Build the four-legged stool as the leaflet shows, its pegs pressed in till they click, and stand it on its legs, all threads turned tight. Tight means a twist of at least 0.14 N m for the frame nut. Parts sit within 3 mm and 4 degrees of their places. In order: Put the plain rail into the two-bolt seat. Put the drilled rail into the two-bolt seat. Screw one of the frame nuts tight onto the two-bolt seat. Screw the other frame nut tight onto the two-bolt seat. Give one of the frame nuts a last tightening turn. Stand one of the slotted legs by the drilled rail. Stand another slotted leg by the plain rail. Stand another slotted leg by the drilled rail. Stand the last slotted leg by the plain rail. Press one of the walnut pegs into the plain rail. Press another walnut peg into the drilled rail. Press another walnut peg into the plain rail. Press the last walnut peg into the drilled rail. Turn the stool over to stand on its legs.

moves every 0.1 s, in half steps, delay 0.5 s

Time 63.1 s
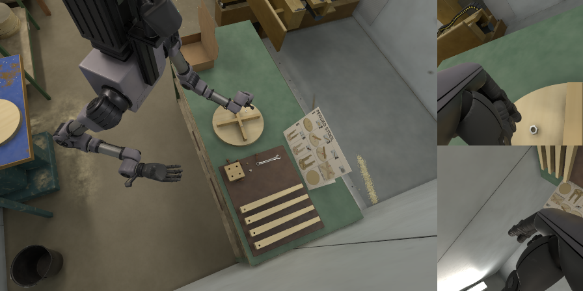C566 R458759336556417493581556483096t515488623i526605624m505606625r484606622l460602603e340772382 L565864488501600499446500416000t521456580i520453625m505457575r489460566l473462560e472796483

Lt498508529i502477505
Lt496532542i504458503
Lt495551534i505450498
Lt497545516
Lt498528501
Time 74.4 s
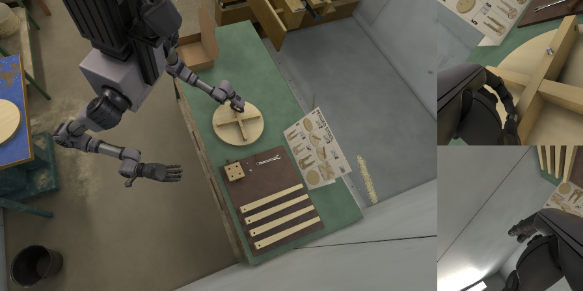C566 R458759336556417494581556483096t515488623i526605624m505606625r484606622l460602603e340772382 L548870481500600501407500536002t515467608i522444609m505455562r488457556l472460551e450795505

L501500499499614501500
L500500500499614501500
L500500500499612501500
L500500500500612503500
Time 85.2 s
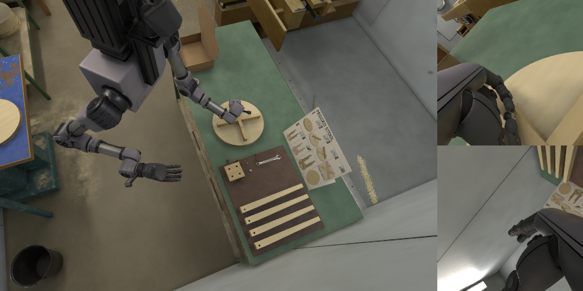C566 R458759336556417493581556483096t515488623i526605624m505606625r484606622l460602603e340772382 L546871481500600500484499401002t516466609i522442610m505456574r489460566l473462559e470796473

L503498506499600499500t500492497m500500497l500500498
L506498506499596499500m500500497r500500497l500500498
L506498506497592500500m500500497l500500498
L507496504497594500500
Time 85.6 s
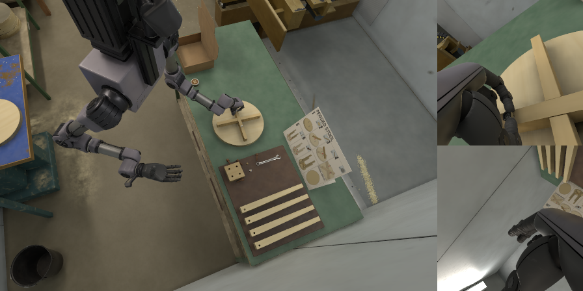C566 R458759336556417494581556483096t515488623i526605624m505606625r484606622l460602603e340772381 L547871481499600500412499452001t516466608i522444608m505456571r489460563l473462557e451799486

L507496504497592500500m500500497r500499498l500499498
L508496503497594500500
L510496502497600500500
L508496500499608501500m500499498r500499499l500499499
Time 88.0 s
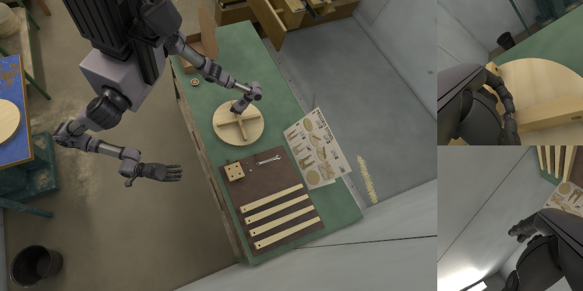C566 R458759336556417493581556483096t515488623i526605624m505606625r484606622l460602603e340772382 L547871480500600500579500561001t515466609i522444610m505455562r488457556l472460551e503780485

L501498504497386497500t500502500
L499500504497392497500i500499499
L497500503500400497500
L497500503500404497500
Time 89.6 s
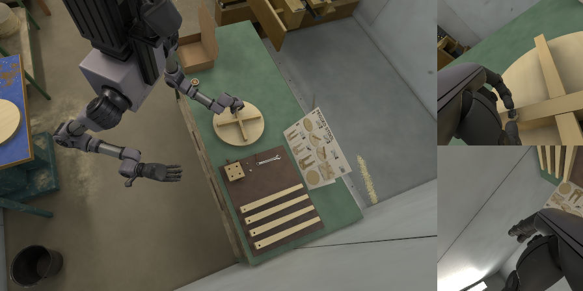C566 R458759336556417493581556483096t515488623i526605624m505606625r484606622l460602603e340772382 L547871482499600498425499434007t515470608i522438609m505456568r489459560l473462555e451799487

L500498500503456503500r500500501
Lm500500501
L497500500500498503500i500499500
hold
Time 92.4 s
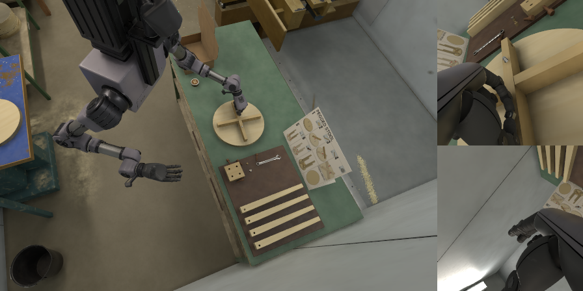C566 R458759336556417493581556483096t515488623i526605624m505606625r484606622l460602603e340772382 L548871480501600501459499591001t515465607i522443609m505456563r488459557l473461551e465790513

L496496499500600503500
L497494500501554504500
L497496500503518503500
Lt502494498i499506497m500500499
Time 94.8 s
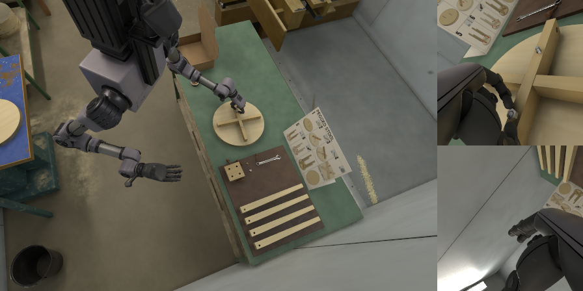C566 R458759336556417493581556483096t515488623i526605624m505606625r484606622l460602603e340772382 L548870481498600500408499538008t514471608i522439608m505455563r488458556l472460551e453794509

L499500496503382500500m500500502
L500498494503382500500
L500498494503384500500m500500501
L500502494501382501500
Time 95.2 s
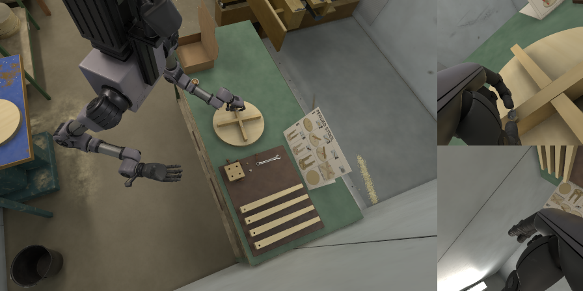C566 R458759336556417493581556483096t515488623i526605624m505606625r484606622l460602603e340772382 L547870482499600499406499465007t515470608i522438609m505457571r489459562l473463557e448798495

L500504494503382503500
L500500497503424503500
L499498499503472503500
L496502499500494503500
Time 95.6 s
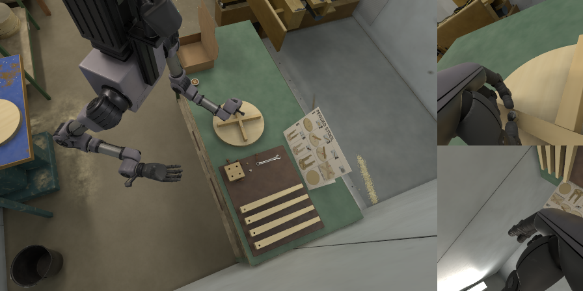C566 R458759336556417493581556483096t515488623i526605624m505606625r484606622l460602603e340772382 L547870481501600499468499405007t515470609i522438609m505457574r489460565l473462559e460798478

hold
hold
L501500501501506501500t500499500
L501500501500520500500t501496500i500504501
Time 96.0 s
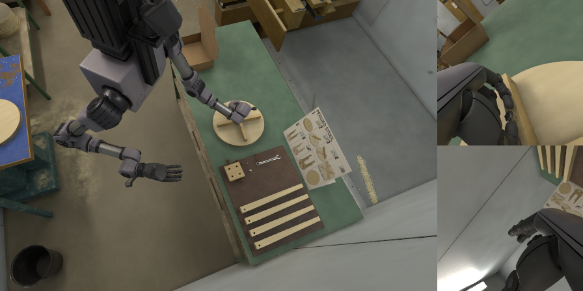C566 R458759336556417493581556483096t515488623i526605624m505606625r484606622l460602603e340772382 L547871480501600500535500406007t515470609i522438609m505457574r489460565l473462559e480793469

L500502503500560500500t500495500
L499502504500598500500t500496500i499505500
L499502504500614500500t500502500i499506500
L501500504499618499500t500501499i500501499
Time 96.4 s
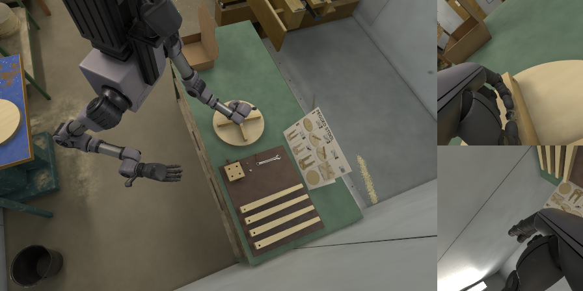C566 R458759336556417493581556483096t515488623i526605624m505606625r484606622l460602603e340772382 L547871480500600500536500407007t515470609i522438609m505457574r489460565l473462559e481792469

L501500504499620499500t501497498i500503498m500500499
L501500501499620499500t501491496i500505496m500500497r500500497l500500497
L504500501499612499500t501490496i499507496
L504498501497608497500t501492497m500500497r500500497
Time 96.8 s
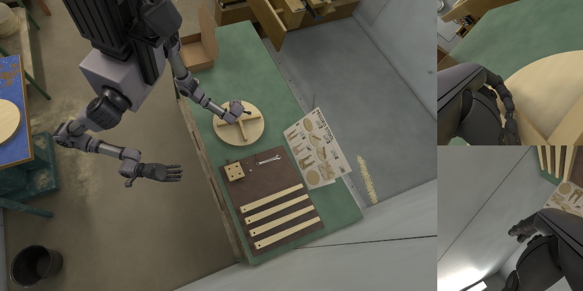C566 R458759336556417493581556483096t515488623i526605624m505606625r484606622l460602603e340772382 L547871480499600500484500401002t515467609i522442610m505457574r489460566l473462559e470796472

L504498501497602497500t501492497i499508496m500500497r500500497l500500498
L504498501497596497500m500500497l500500498
L503498500499594499500m500500497r500500497l500500498
L503498500499590499500
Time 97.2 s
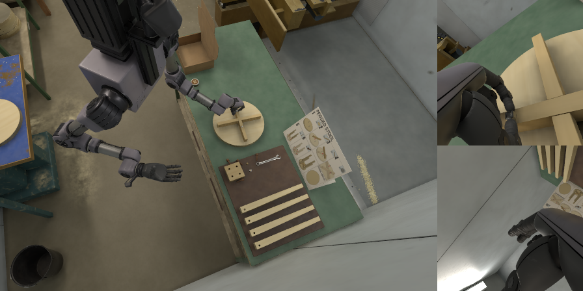C566 R458759336556417494581556483096t515488623i526605624m505606625r484606622l460602603e340772381 L547871481498600500413499451002t516467608i522442609m505456572r489460564l473462558e452799486

L504498499497590500500m500500497r500499497l500499498
L503498497499596501500
L503498497499600501500m500500497r500499498l500499498
L501498499497606503500
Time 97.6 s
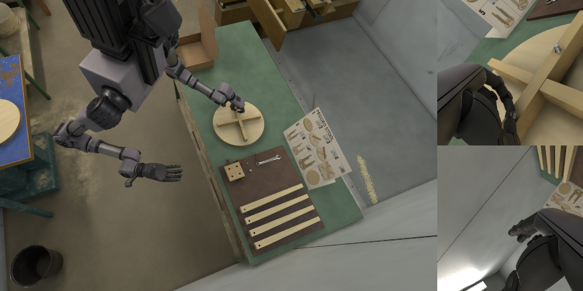C566 R458759336556417494581556483096t515488623i526605624m505606625r484606622l460602603e340772381 L548871481500600501403499525001t515466608i522443609m505456569r489460561l473462555e450796501

L501498499497612503500m500499498r500499499l500499499
L500498497499616501500
L500498497499616501500
L500498497500618503500
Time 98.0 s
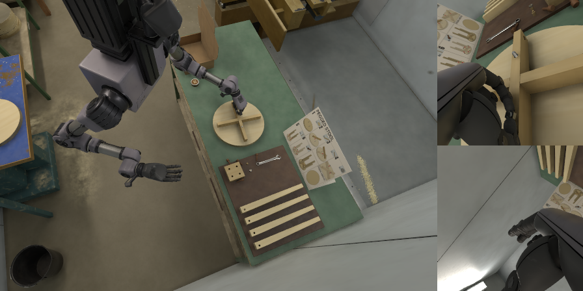C566 R458759336556417493581556483096t515488623i526605624m505606625r484606622l460602603e340772382 L548872480500600502443499582001t515466608i522444609m505456565r488459557l473461553e461792512

L499498499501612504500
L499496499501600504500
L499496499501558501500
L499496499501520501500
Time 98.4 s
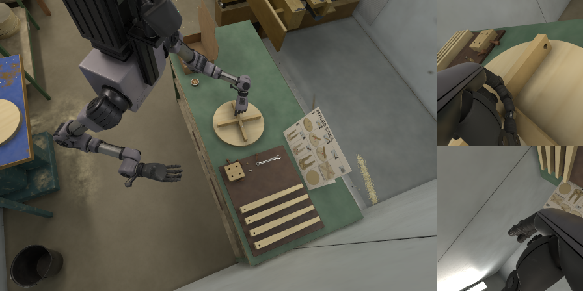C566 R458759336556417493581556483096t515488623i526605624m505606625r484606622l460602603e340772382 L548872480502600501524499597001t515465608i522443609m505455563r488458556l472460551e482788506

hold
hold
L503494500500492500500t502495498i500505498r500499500
L504492501500478500500t501498499i500501499r500499500
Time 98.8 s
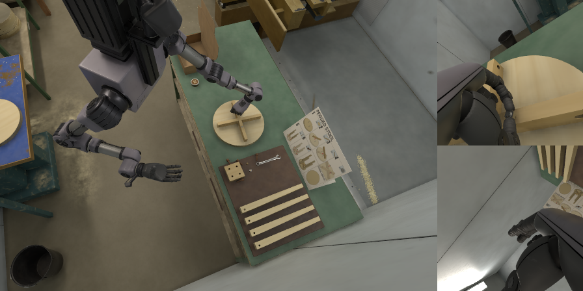C566 R458759336556417493581556483096t515488623i526605624m505606625r484606622l460602603e340772382 L548871479500600499584500554001t515465608i522443609m505455563r488458556l472460551e505778484

L506494503501442499500t500501500i500500499r500501500
L506496503501404499500i500500499r500501500
L503498506500386500500t499502500i500500499
L503500506497380500500t500502500
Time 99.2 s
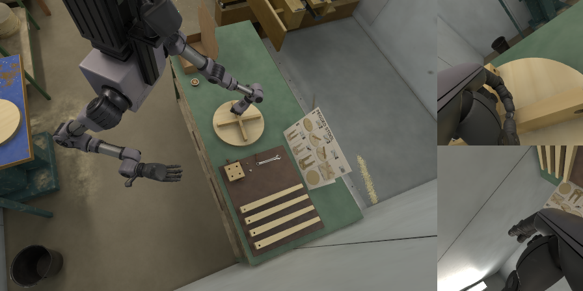C566 R458759336556417493581556483096t515488623i526605624m505606625r484606622l460602603e340772382 L548871479500600500586500551001t514466608i522444609m505455563r488458556l472460551e507777481

L501500504497382497500t500504500i500498499
L499500504497384497500t500503500i500497499
L497500503497388497500
L497500503497392497500i500498500m500501505r500501504l500501503
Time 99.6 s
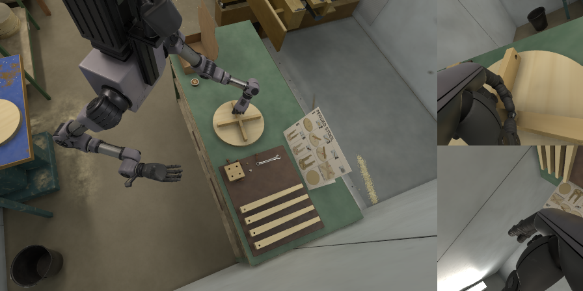C566 R458759336556417494581556483096t515488623i526605624m505606625r484606622l460602603e340772381 L549870479500600502548498588003t515466608i522441610m505455563r488458556l472460551e495784494

L499502501497398497500t501500500i500499501m500500506r500502506l500501504
L499502501500406497500m500500506r500501507l500501505
L499500501500408497500m500500506r500501506l500501505
L497500500503408497500m500501505
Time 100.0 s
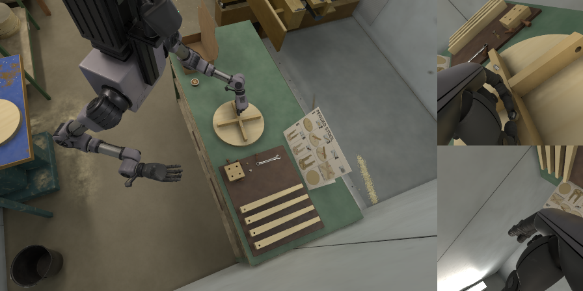C566 R458759336556417494581556483096t515488623i526605624m505606625r484606622l460602603e340772381 L549870481499600501463498593007t514469608i522439609m505455563r488458556l472460551e472789512

L496502499503408497500r500500502
L496502499501402499500l500500501
L497502500503390500500m500500501
L497500497503384500500
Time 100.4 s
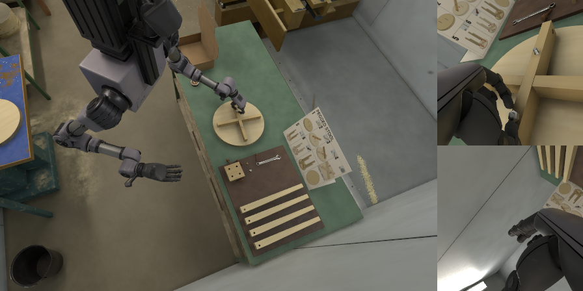C566 R458759336556417493581556483096t515488623i526605624m505606625r484606622l460602603e340772382 L548870481499600499410499543008t515470608i522437609m505456569r489460563l473462556e455793509

L497500494504384499500
L497500497503382500500
L499500496503382500500
L499502496503382503500
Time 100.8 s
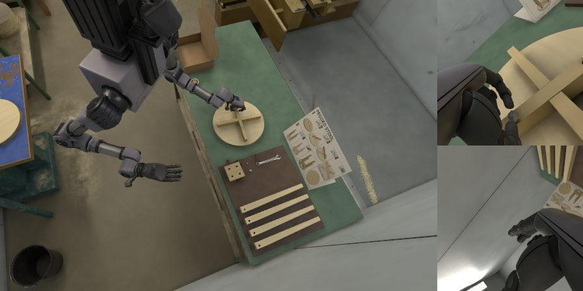C566 R458759336556417493581556483096t515488623i526605624m505606625r484606622l460602603e340772382 L547870481499600499404498471008t515470608i522437610m505457574r489460566l473462559e448797496

L500504494503382503500
L500502497503408503500
L500498497503454503500
hold
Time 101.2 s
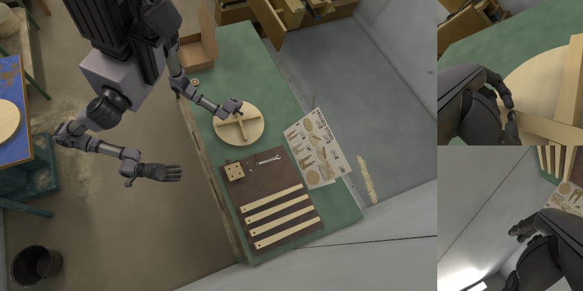C566 R458759336556417493581556483096t515488623i526605624m505606625r484606622l460602603e340772382 L547870481501600498463499407008t515470608i522437610m505457574r489460566l473462559e458799479

hold
L500500500
L499500501499504501500t500497500i500503500
L499502501499510501500t500495500i499505500
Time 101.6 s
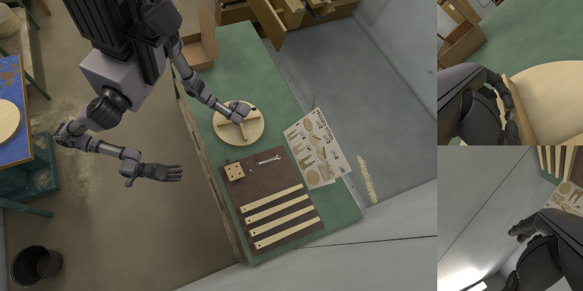C566 R458759336556417493581556483096t515488623i526605624m505606625r484606622l460602603e340772382 L547871480501600500535499406008t515470608i522437610m505457574r489460566l473462559e480793469

L500502503500538500500
L500502503500580500500t500502500i499505500
L497504506500608500500t500502500i500501500
L499502504499618499500t501498499i500503498m500500499
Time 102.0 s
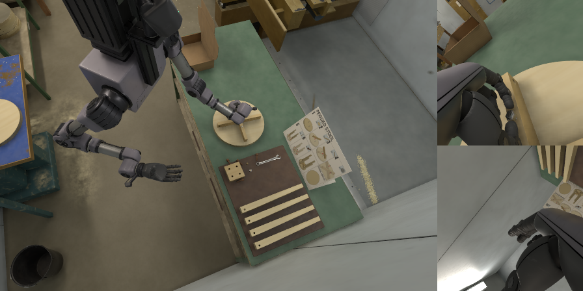C566 R458759336556417493581556483096t515488623i526605624m505606625r484606622l460602603e340772382 L547871480500600500536500407007t515470608i522437610m505457574r489460566l473462559e482792468

L501500501500618497500t501493497i500505496m500500497r500500497l500500497
L503500503500620497500t501491496i499507496
L504500501499614499500m500500497r500500497
L504498501499610499500t500493498i499507497m500500497r500500497l500500498
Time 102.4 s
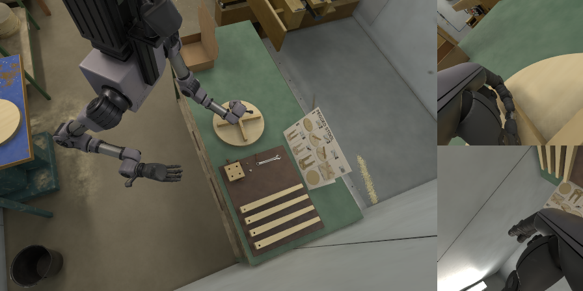C566 R458759336556417493581556483096t515488623i526605624m505606625r484606622l460602603e340772382 L547871480499600500494500400003t515468608i522442610m505457574r489460566l473462559e473795471

L503498500497606497500t501493498m500500497l500500498
L503498500497602497500m500500497r500500497l500500498
L503498500499596499500m500500497r500499497l500499498
L503498500497590500500
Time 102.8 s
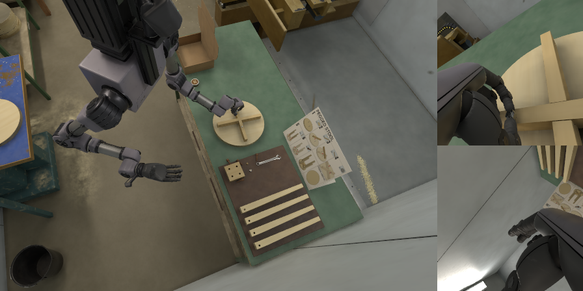C566 R458759336556417494581556483096t515488623i526605624m505606625r484606622l460602603e340772382 L547872481499600500418499442001t516466607i522443608m505457572r489460563l473462557e453799484

L501498499497592500500t501493497m500500497r500499498l500499498
L503498497499594501500
L503498497499598501500m500499497r500499498l500499498
L500498497499600501500
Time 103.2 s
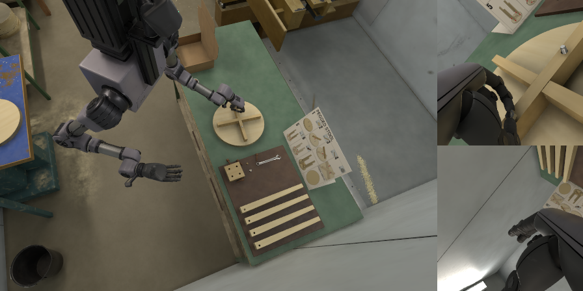C566 R458759336556417494581556483096t515488623i526605624m505606625r484606622l460602603e340772381 L548871481500600501401499516000t515465608i522443609m505457568r489460560l473462554e449797500

L500498497499610501500
L500498497497614503500
L500498497497618503500
L497498497499618501500
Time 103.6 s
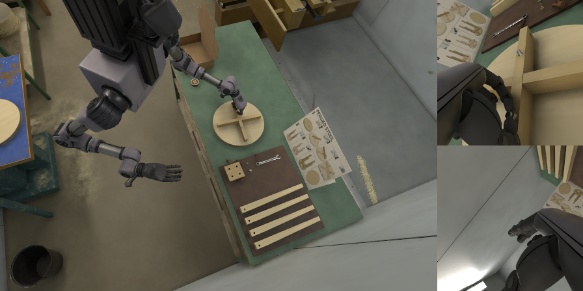C566 R458759336556417493581556483096t515488623i526605624m505606625r484606622l460602603e340772382 L548872481500600501435499576000t515465608i522443609m505457565r488459557l473461552e459792512

L497498497500616503500
L497498497503612503500
L497496497503582503500
L499496499501536501500
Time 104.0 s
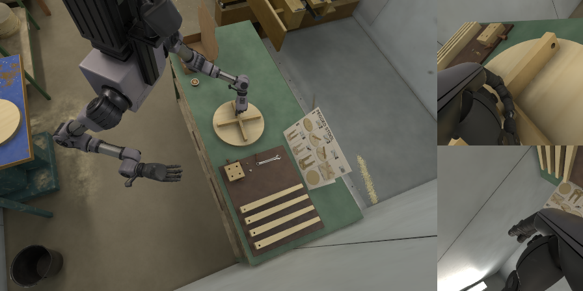C566 R458759336556417493581556483096t515488623i526605624m505606625r484606622l460602603e340772382 L549872480501600501512499599001t515465607i522443609m505456563r488458556l472460551e479788508

L500498500501510501500
Lt501495498m500499500r500499500
L500498500
hold
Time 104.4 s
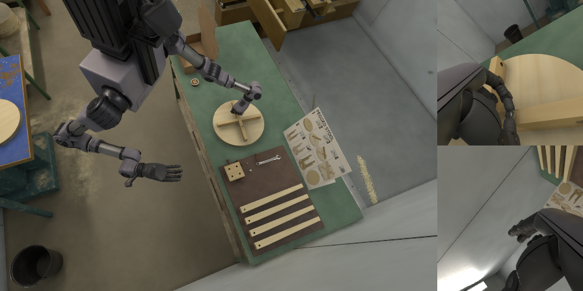C566 R458759336556417493581556483096t515488623i526605624m505606625r484606622l460602603e340772382 L548872479501600499582499558001t515465607i522443609m505456563r488458556l472460551e502781486

Lt502497498i500504498
hold
L501498501500496500500t501498499i500502499
L501494501500488500500t499499500i500501500
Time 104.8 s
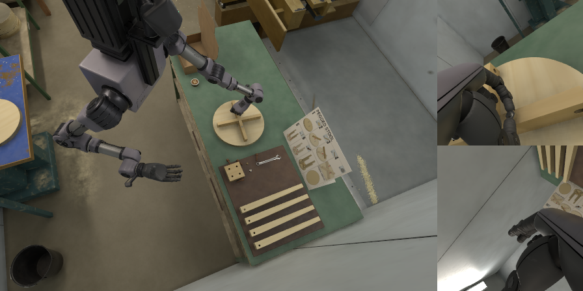C566 R458759336556417493581556483096t515488623i526605624m505606625r484606622l460602603e340772382 L548871479500600500586500550001t515465608i522443609m505455563r488457556l472460551e507777481

L503494503500458500500t499500500i500500499
L506498503500416500500t500501500i500500499
L504500504500390500500t500502500i500499499
L504500504499384499500t500503500i500499499
L501500504497382497500t500503500i500498499
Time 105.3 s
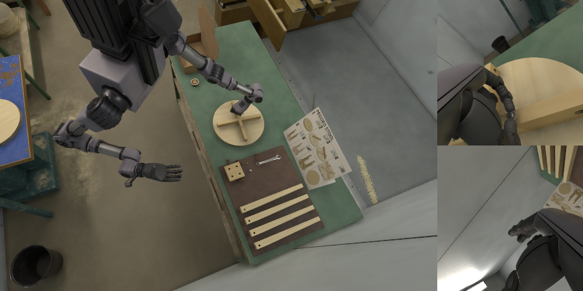C566 R458759336556417493581556483096t515488623i526605624m505606625r484606622l460602603e340772382 L548871479500600500586500551002t515466608i522443610m505455563r488457556l472460551e506778482

L499500504497382497500t500502500i500498500
L499500504497386497500i500498500
L499500501497394497500m500501503r500501502l500501502
L499500501497396497500i500499500m500501504r500501503l500501503
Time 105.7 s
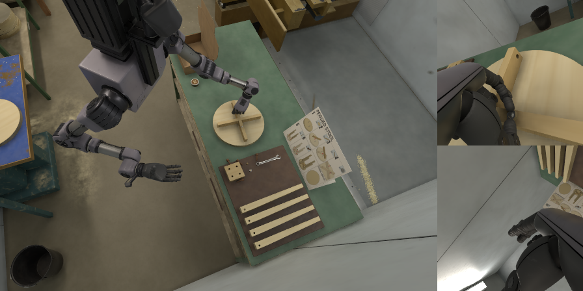C566 R458759336556417494581556483096t515488623i526605624m505606625r484606622l460602603e340772381 L548871480500600502546499589004t515467608i522441610m505455563r488457556l472460551e492785497

L499500501500404497500t501500501m500501506r500501505l500501504
L499500501500406497500m500500506r500501505l500501505
L497500500500410497500m500500506r500501505l500501504
L497502500503408497500r500501504l500501503
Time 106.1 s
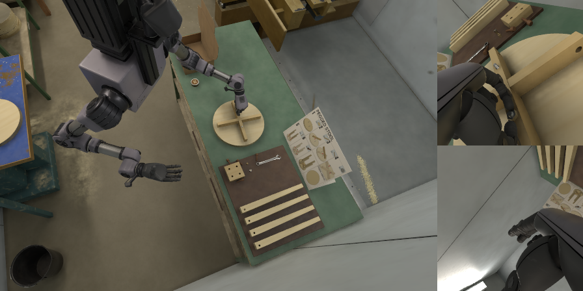C566 R458759336556417494581556483096t515488623i526605624m505606625r484606622l460602603e340772381 L549870481499600501461498592008t514470608i522439609m505455563r488457556l472460551e469790513

L497502497503406497500m500501503r500501503l500500502
L497500497501396499500r500501502
L497500497503388500500i500500501l500500501
L497502497503380500500
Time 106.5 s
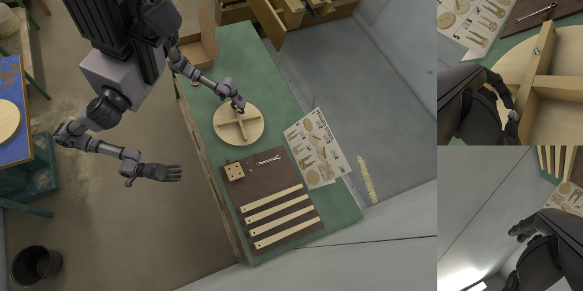C566 R458759336556417493581556483096t515488623i526605624m505606625r484606622l460602603e340772382 L548870481499600499409499541008t515470608i522438609m505456569r488458561l473462556e453794508

L499500496503380500500
L499500496503382500500
L499500496504384501500
L499502493503384503500
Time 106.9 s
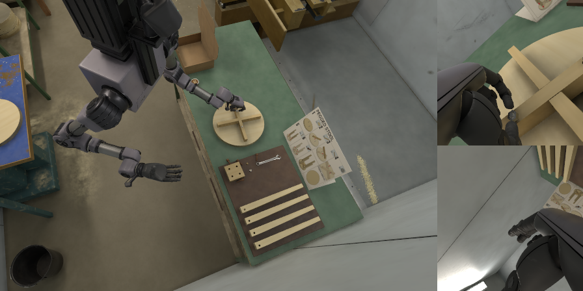C566 R458759336556417493581556483096t515488623i526605624m505606625r484606622l460602603e340772382 L547870481499600499405499470008t515470609i522438609m505457574r489460565l473462559e449798493

L500502494503392503500
L500500497503434503500
hold
hold
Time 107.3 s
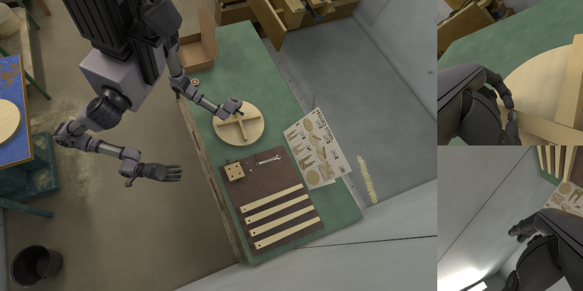C566 R458759336556417493581556483096t515488623i526605624m505606625r484606622l460602603e340772382 L547871481501600498465499406007t515470609i522438610m505457574r489460566l473462559e462798477

hold
L501500501500506500500t500498500i500503500
L499502501500520500500t500495500i499505500
L499502501500560500500i499506500
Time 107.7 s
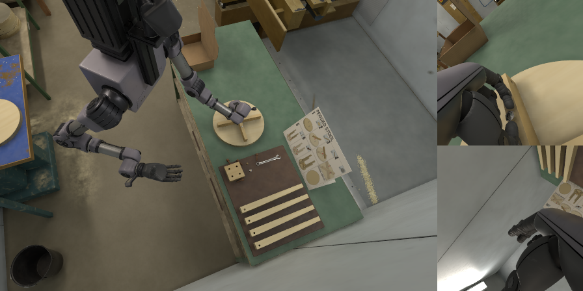C566 R458759336556417493581556483096t515488623i526605624m505606625r484606622l460602603e340772382 L547871480501600500535500406007t515470609i522438610m505457574r489460566l473462559e481792469

L500502503500598500500t500501500i499506500
L497502506500616500500t501500499i500502498
L501502504499616499500t501496497i500504496m500500498r500500498l500500498
L504502501499618499500t501491496i500506496m500500497r500500497
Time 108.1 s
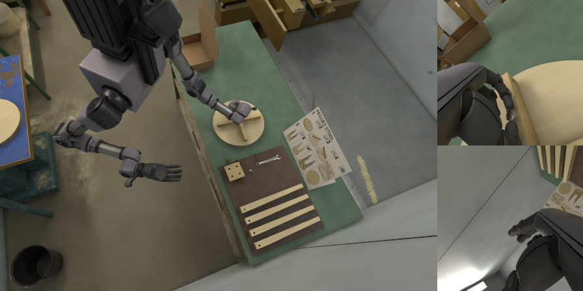C566 R458759336556417493581556483096t515488623i526605624m505606625r484606622l460602603e340772382 L547871480500600500535500406007t515470609i522438610m505457574r489460566l473462559e481792469

L504500501499620499500m500500497l500500497
L503498500499616499500t501492497i499507497m500500497r500500497
L503498500499610499500m500500497r500500497l500500498
L503498500497604497500i499508496m500500497l500500498
